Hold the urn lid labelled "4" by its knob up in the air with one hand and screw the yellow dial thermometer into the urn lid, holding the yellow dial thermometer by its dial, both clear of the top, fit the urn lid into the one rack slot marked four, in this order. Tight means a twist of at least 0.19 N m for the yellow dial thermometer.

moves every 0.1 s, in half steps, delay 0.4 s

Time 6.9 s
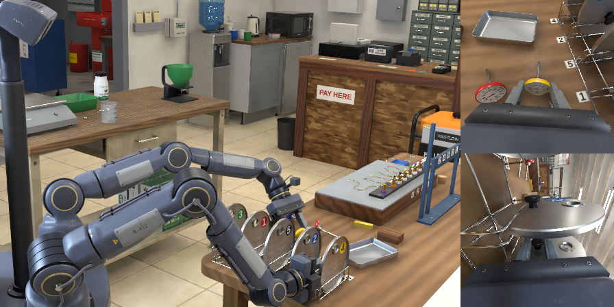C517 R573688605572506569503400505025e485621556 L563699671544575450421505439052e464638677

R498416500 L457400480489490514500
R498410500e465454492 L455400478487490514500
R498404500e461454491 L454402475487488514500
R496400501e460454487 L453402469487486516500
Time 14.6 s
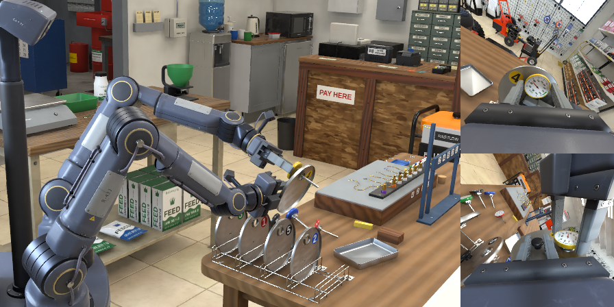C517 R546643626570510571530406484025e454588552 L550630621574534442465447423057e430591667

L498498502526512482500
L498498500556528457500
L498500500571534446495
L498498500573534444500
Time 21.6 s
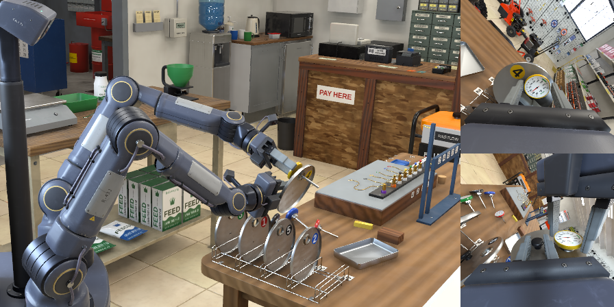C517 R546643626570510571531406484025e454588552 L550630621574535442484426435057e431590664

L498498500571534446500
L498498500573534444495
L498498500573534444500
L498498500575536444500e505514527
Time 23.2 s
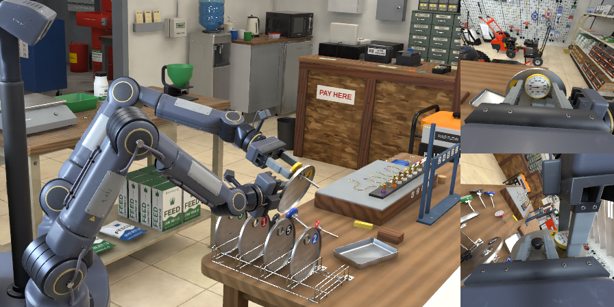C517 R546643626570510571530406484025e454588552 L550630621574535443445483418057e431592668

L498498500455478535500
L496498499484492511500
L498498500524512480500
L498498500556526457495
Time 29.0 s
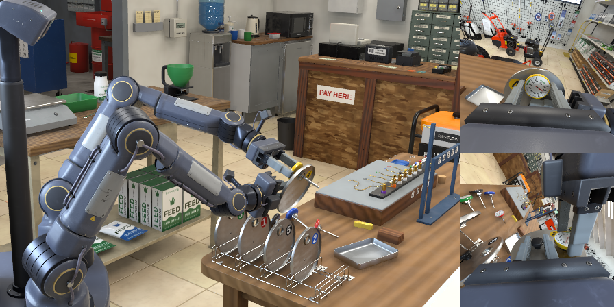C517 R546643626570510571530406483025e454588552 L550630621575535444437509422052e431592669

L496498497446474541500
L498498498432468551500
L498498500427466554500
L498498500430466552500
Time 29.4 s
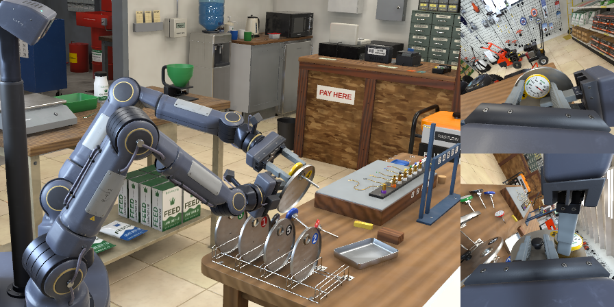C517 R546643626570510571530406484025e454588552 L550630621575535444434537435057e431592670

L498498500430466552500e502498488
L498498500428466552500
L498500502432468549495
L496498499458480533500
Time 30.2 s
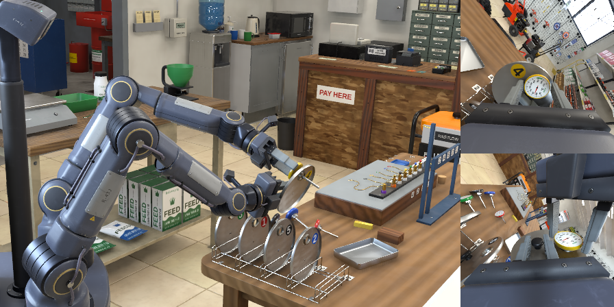C517 R546643626570510571531406484025e454588552 L550630621575536444489423437057e431590663

L498498500570534448500
L498498500573534446505
L498498498573534446500
L498498498571534446500
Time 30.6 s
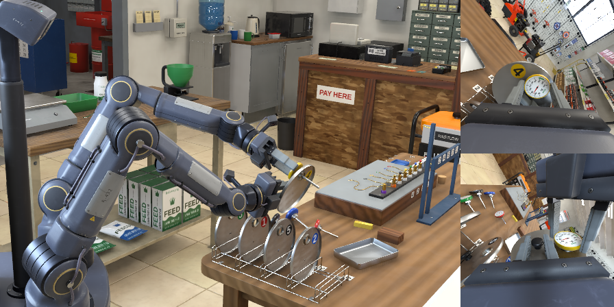C517 R546643626570510571531406483025e454588552 L550630621575536444467446422052e431591666

L498498500568532449510
L498498500544520467505
L498498498514508488500
L498498498476490518500
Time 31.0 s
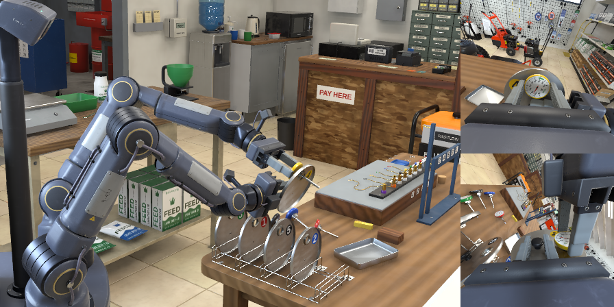C517 R546643626570510571530406483025e454588552 L550630620575535444437510423052e431593670

L498500500446474541500
L496498499430466550500
L496498499428466552500
L498498500430466552500
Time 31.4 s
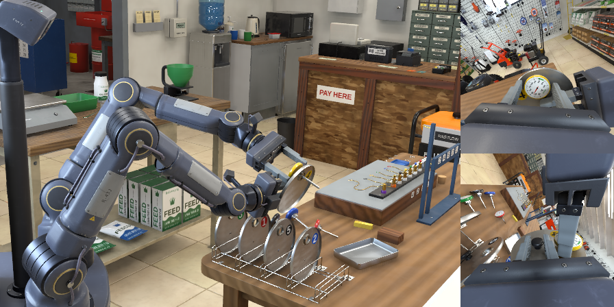C517 R546644626570510571531406484025e454588552 L551630620575535443433538436058e432593671

L498498500429466554500
L498498498427466554500
L498498500435468547495
L498500500458480531500
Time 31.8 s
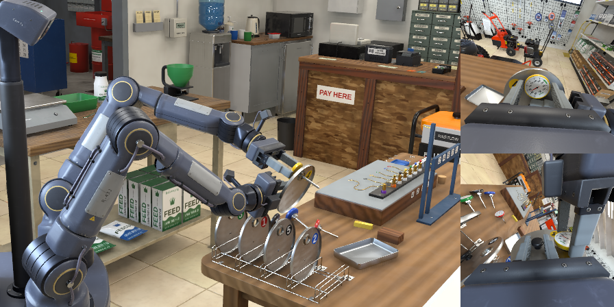C517 R546643626570510571530406484025e454588552 L550630621575535444449476417057e431591667

hold
L498498500524512482500
L498498500556526459495
L498498500568532449500
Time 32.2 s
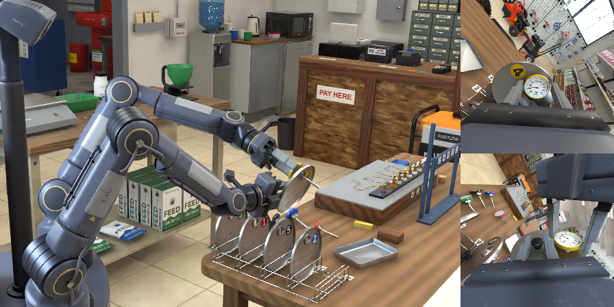C517 R546643626570510571530406484025e454588552 L550630621575535444487425435057e431590663

L498498500570534448500
L498498500573534446505
L498498500573534446500
L498498500570532448500
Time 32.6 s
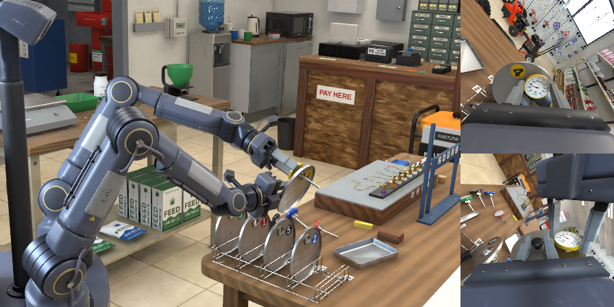C517 R546643626570510571530406483025e454588552 L551630620575535444462453420052e431591665

L498498500566530451510
L498498500545522465505
L498498500521510485500
hold
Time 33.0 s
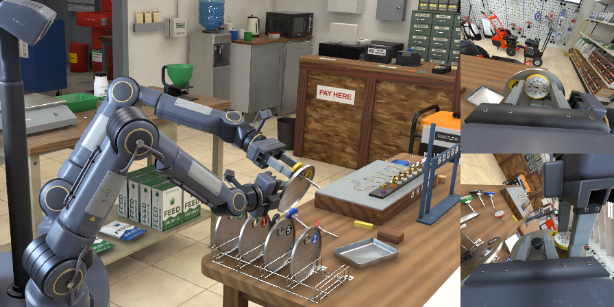C517 R546643626570510571531406483025e454588552 L551630620575535444437509423052e431592669

L497496495500500498500
hold
L498500500500500500500
hold
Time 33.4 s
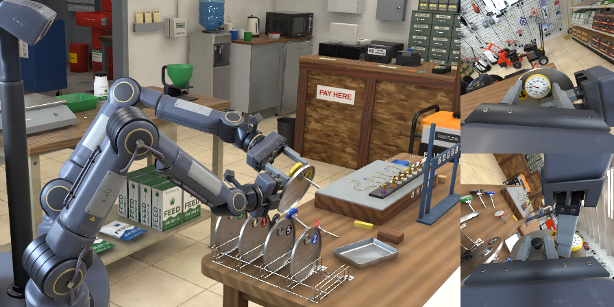C517 R546644626570510571531406484025e454588552 L551630621575535444434543439062e432593671

hold
hold
L496498499469486523500
L496498499439472544500
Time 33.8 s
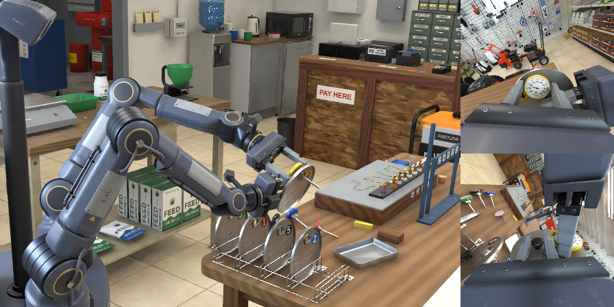C517 R546643626570510571531406484025e454588552 L551630620575535444434543439057e432593671

L498498500430468550500
L498498500430468552500
L498498500427466554500
L498498498430466552500
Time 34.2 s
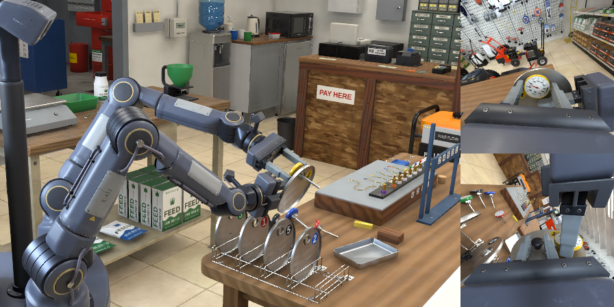C517 R546643626570510571530406484025e454588552 L550630620575535444436516425057e431592669

L498498500430466552500
L498498500434468549495
L498498500453478534500
L496500499484492511500
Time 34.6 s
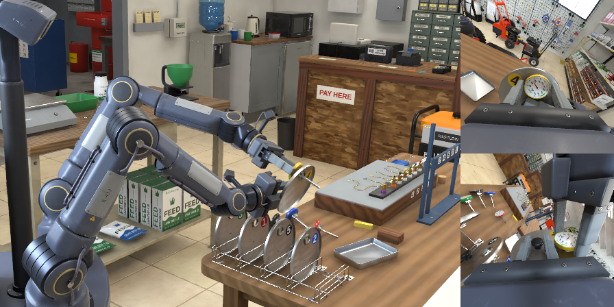C517 R546643626570510571530406484025e454588552 L551630620575535444467446423057e431591665

L498500502526512482500
L498498500556526459495
L498500500568532449500
L498500500570534448495e506510525
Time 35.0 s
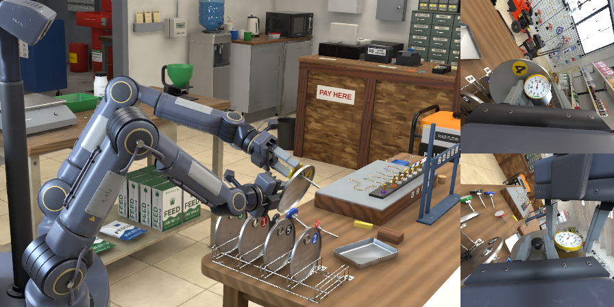C517 R546643626570510571531406484025e454588552 L551630620575535444489423438053e431590663

L498498500570534448500
L498498500572534448500
L498498500572534448500
L498500500566532451510
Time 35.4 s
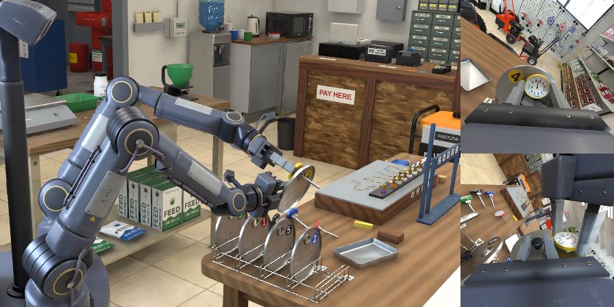C517 R546644626570510571531406484025e454588552 L551630620575535444453468418052e431591666

L498500500544520467505
hold
L496498497477490516500
L498498500444474541500
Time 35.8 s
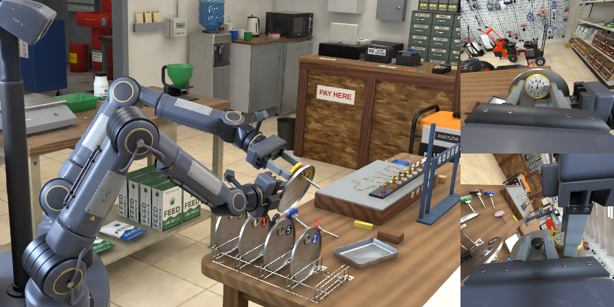C517 R546644626570510571531406484025e454588552 L551630620575535444434531432052e432593670

L498498500430466552500
L496496497430466552500
L498498498430466552500
L498498500430466552500
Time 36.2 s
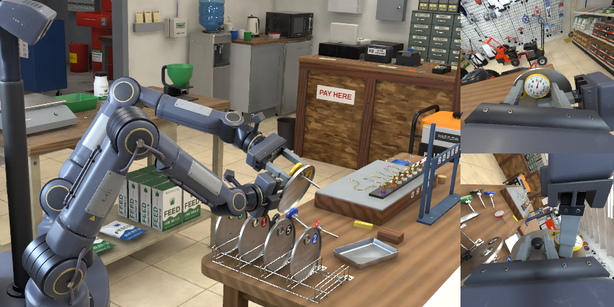C517 R546643626570510571530406484025e454588552 L551630621575535444436516425057e432592669

L498498500430468550500
L498498500432468549495
L498500500456478533500
L496498499486492512500
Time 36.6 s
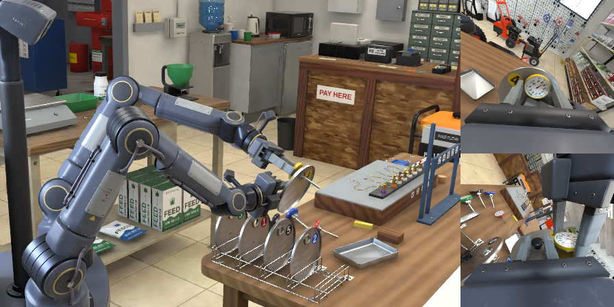C517 R546643626570510571530406484025e454588552 L551630620575536444468445423057e431590665

L498498500524512482500
L498498498554526459500
L498500500570532448495
L498498500573534446500
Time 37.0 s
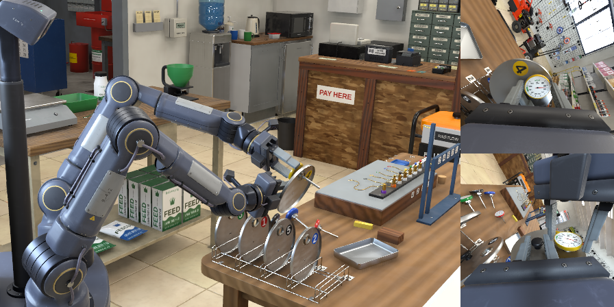C517 R546643626570510571531406484025e454588552 L551630621575536444490423437057e431590662

L498498500573534446500
L498498500570534448500
L498500500572534448500
L498500500568532451510
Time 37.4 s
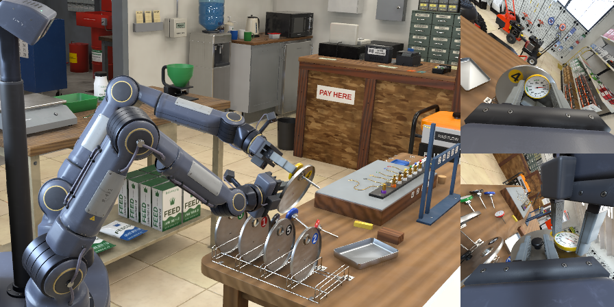C517 R546644626570510571531406484025e454588552 L551630620575535444453468418052e431591666

L498498500544520467505
L498498500514506488500
L498498500476488518500
L498498500446474541500
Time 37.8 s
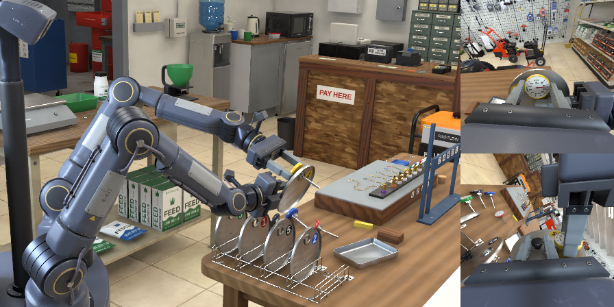C517 R546644626570510571531406484025e454588552 L551630620575535444434532432052e432592670

L496496497432468551500e502498486
L498498498428468552500
L498500500428466552500
L498500500427466554500
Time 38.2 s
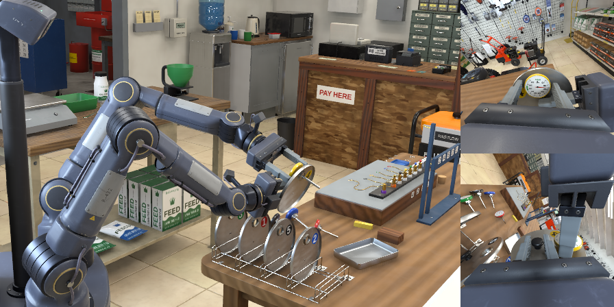C517 R546643626570510571530406484025e454588552 L551630621575536444436516425057e431592668

L496498497430466552500
L498498500434468549495
L498498500456478533500
L498498500486494510500
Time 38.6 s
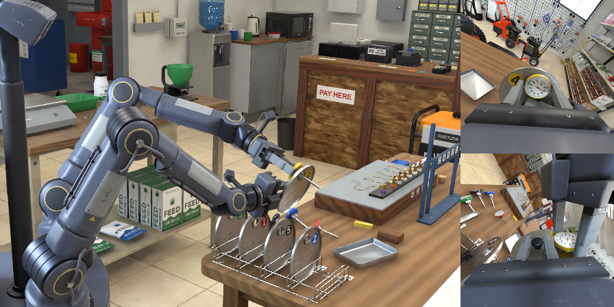C517 R546643626570510571530406484025e454588552 L551630620575535443463452421057e431591666

L496498497524512482495
L498498500556526459495
L498500500570532450500
L498500500570534448495
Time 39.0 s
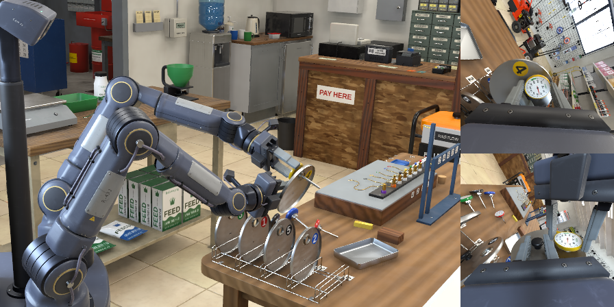C517 R546644626570510571530406484025e454588552 L551630620575535444489423437053e431590663

L498498500570534448500
L498498500570534448500
L498498500570534448500
L498500500566532451510
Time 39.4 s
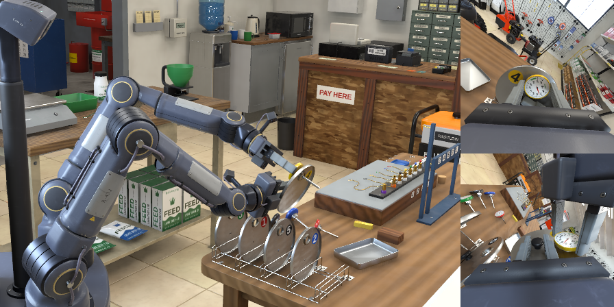C517 R546644626570510571531406484025e454588552 L551630620575535444453468418052e431591666

L498498500547522466505
L498498500519508485500
L498498500505502495500
hold
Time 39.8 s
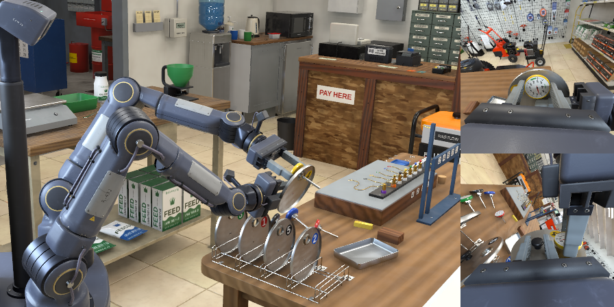C517 R546644626570511571531406484025e454588552 L551630620575535444434532432052e432593670

hold
L496498497
hold
hold
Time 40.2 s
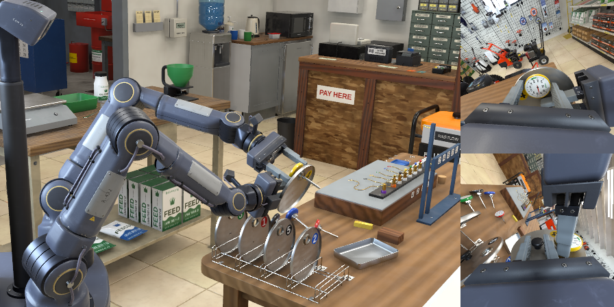C517 R546643626570510571530406484025e454588552 L551630621575535444434542438057e432593671

hold
L498498500467484525500
L498498500434470549500
L498498498420464559500
L498498500420464559500
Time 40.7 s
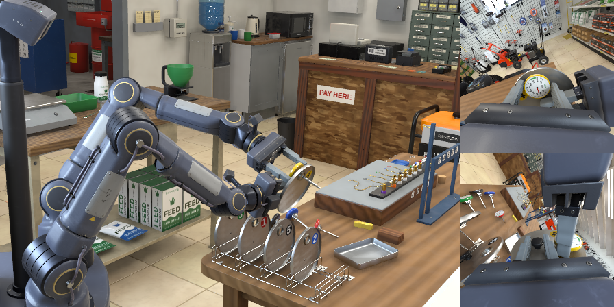C517 R546643626570510571530406484025e454588552 L551630620575535444434542438057e432593671

L498498500422462559500
L496498499427464556500
L496498497451476536500
L496498497479490515500
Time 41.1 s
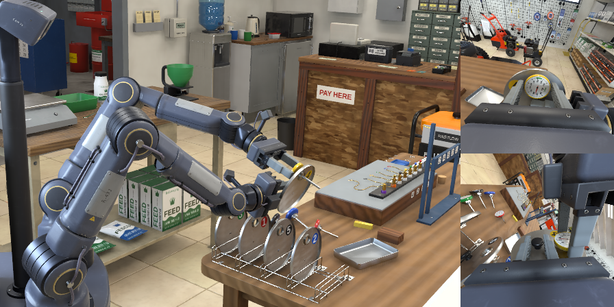C517 R546643626570510571530406484025e454588552 L551630620574535443448476418057e432592667

L498498500495496505500
hold
hold
L496498497500500498496
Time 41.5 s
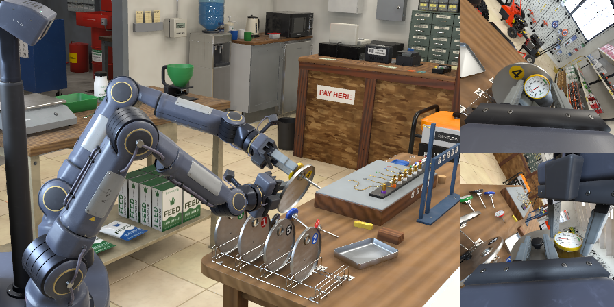C517 R546643626570510571531406484025e454588552 L551630620575535444475436427057e431590664

hold
L498500500500500500496
hold
L498498500
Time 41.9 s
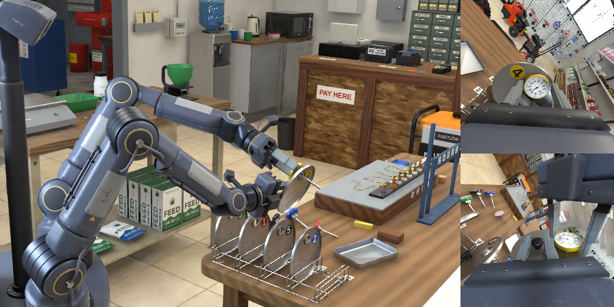C517 R546643626570510571531406484025e454588552 L551630620575536444476436427057e431590663

L498498500500500500496
hold
L496498499500500500496
hold
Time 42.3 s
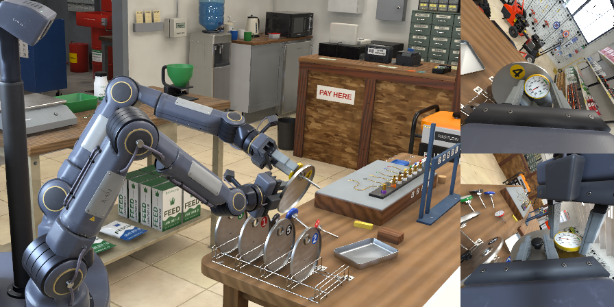C517 R546643626570510571530406484025e454588552 L551630620575536444476436427053e431590663

hold
L498498498505504495505
R498498500 L498498498528514479500
L498498500554526461500
L498498500565530453500
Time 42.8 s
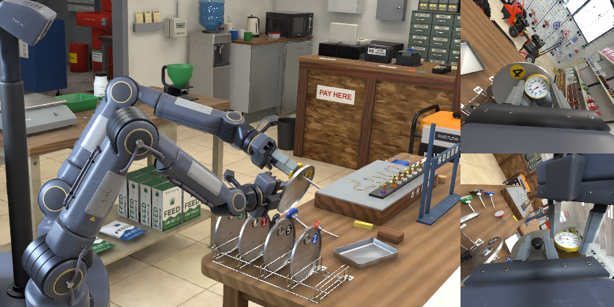C517 R546643626570510571530406484025e454588552 L551630620575536444476435427052e431590663

L498498500563530452500
L498498500551524462500
L498498500537518474500
L498498500526514480500
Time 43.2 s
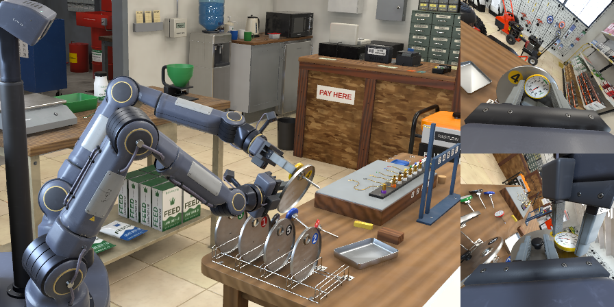C517 R546643626570510571530406483025e454588552 L551630620575536444452471417052e431591665

R496498499496498501500 L498498500521510483500
L498500502517506487500
L500498502514504490500
R496498497500500500500
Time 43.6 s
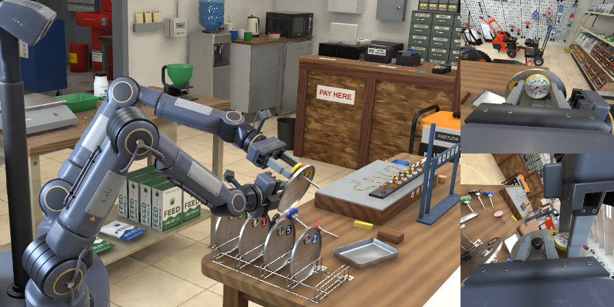C517 R546643626570510571530406483025e454588552 L551630620574536444437509423052e431592668

hold
R497498495
hold
L499498504502500498510
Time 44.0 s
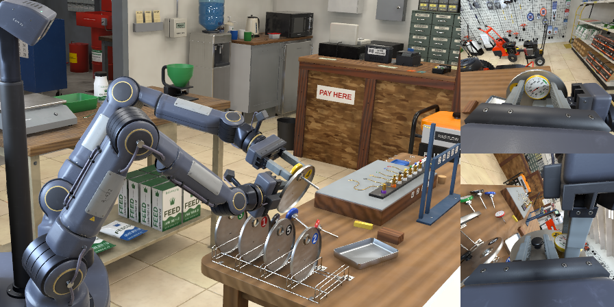C517 R546643626569510571531406484025e454588552 L550630620574536444436516425052e431592668

L500498502
L498496500503500496507
hold
L494496499
L482492507
L468484519500500500510
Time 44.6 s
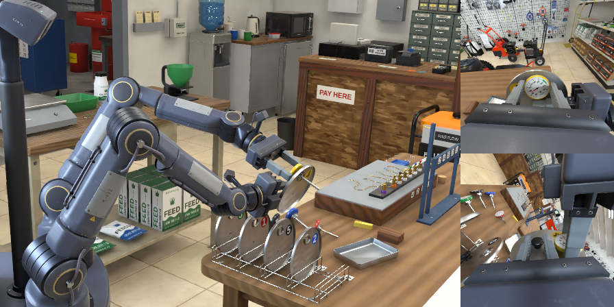C517 R546644626569511571531406484025e454588551 L551630620575536444436517425060e431592668

R505496493 L451470534
R517496485498500500500 L439458544500500500520
R534498471498500502500 L435446547
R552500457495498503500 L437440544500500502521
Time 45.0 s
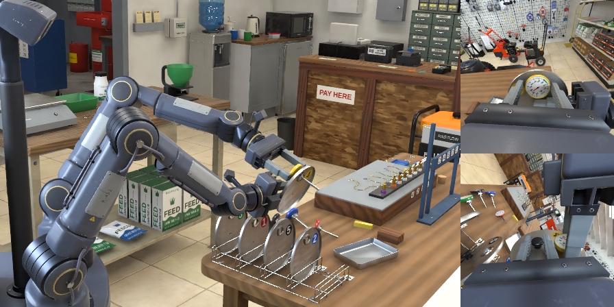C517 R546644626569511571531406484025e454588551 L548629621575536444436518426059e428590669

R567500443493498505500 L449446534
R572502440493498505500 L466462522
R569514441495498505500 L482480511
R562530446495498503500
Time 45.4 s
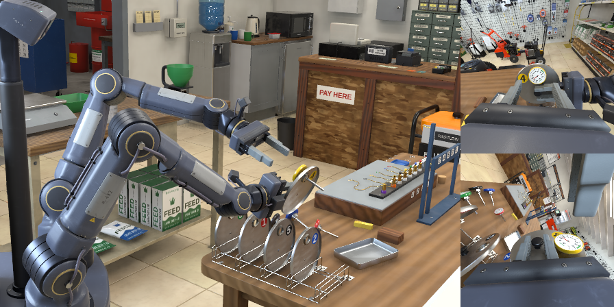C517 R552644622569513571532406486025e457590548 L536619630575535444436518425077e413585672

R548550460495498503500
R531564473
R517572483
R512574488
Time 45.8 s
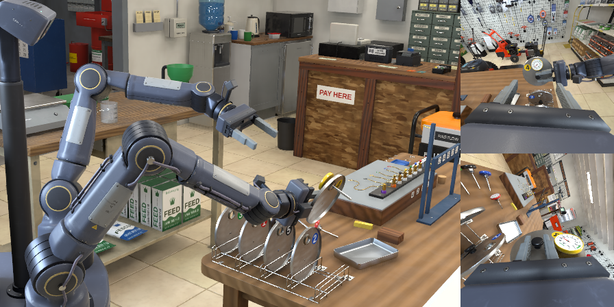C517 R567646609567519572537407491025e466596543 L530613635575536444436518426080e408584672

R510572492
R508568491e534540512
R505548493
R503530496
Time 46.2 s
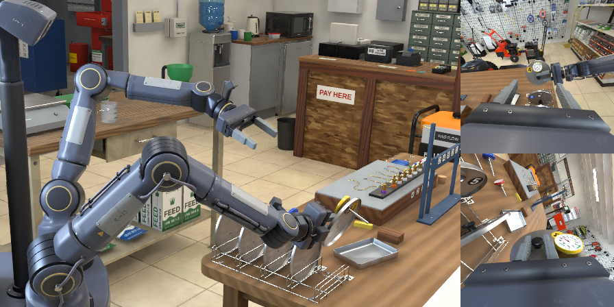C517 R574661604566521572538408493025e474604543 L530613635575536444436518426080e408584672

R500512498
R498502500
hold
hold
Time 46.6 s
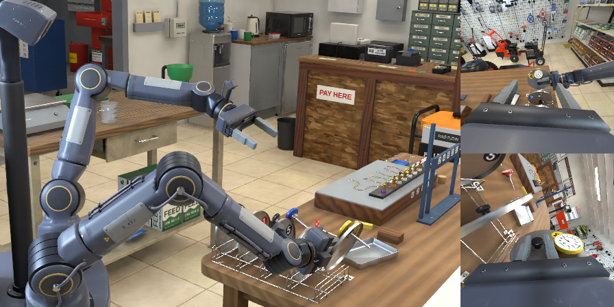C517 R576674602566521572538408492025e480611545 L530613635575536444436518426080e408584672

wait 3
R496504501
R496510501
R498510500
R500504498500500498500
R500500498499500496500
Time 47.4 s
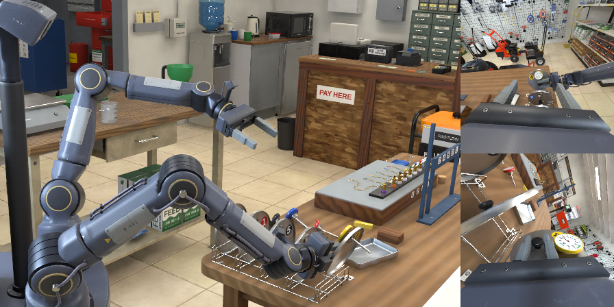C517 R576676602566521572538408493025e480611545 L530612635575536444436518426080e408584672

R498500500497500495500
R491504504490500488500
R486506508485502479500
R489506506488500486500
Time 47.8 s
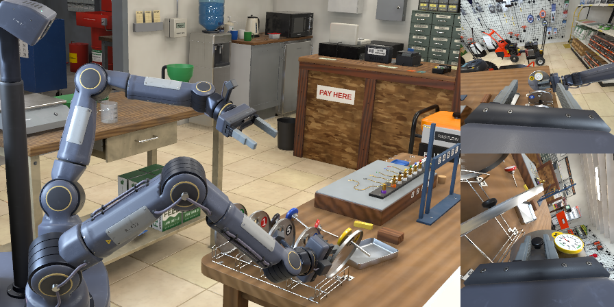C517 R576678602566521572537407493025e481613545 L530613635575536444436518426080e408584672

hold
hold
R491502506492500486500
R484508509482500474500
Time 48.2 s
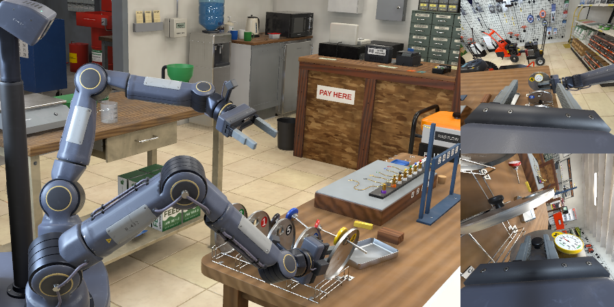C517 R575679603569520570527404501025e481612547 L530613635575536444436518426080e408584672

R484516511480500474500
R486522508483500479500
R493526507490500486500
R495526503
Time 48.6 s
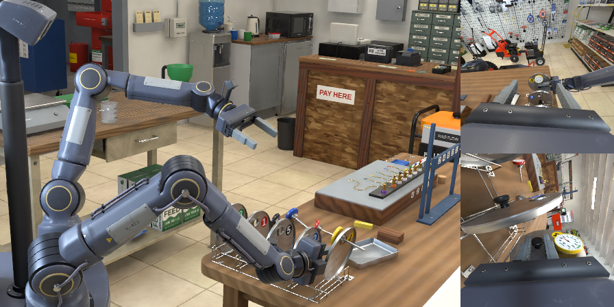C517 R574680604570518569518402507025e481612549 L530613635575536444436518426080e408584672

R496522501
R496516499
R496510501
R498504502
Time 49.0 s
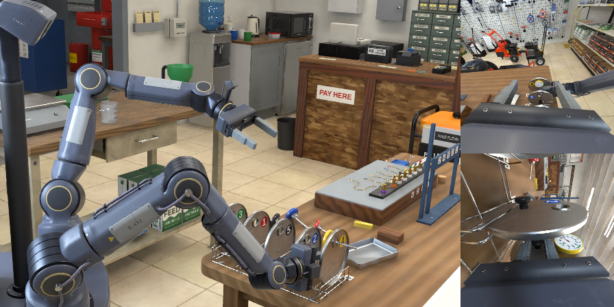C517 R572686605572516567507401516025e482615553 L530613635575536444436518426080e408584672

hold
R496498501
R496498501
hold
